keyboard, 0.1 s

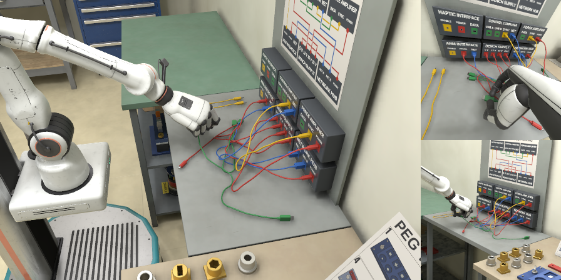R -50 731 1001, 13 92 38, 94 0 -34, 1, tips 24 51 155, 26 82 157, 9 64 88, -15 61 79, -31 60 71. Base. Camera 775, -2 62 78, 100 3 0

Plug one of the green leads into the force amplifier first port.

> r10 e3 x1 thumb 0 2 -1 index 1 -2 -1
